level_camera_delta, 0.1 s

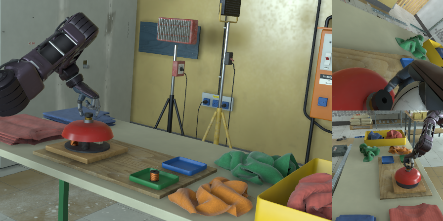R -250 350 1549, 0 100 -1, 100 0 9, 22, tips 13 15 105, 13 63 106, 6 36 62, -9 34 56, -18 32 50. Base. Camera 505, 2 20 98, 100 -7 0

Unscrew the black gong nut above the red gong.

R499499502500525499501t500500500i500500500m500500500r500500500l500500500
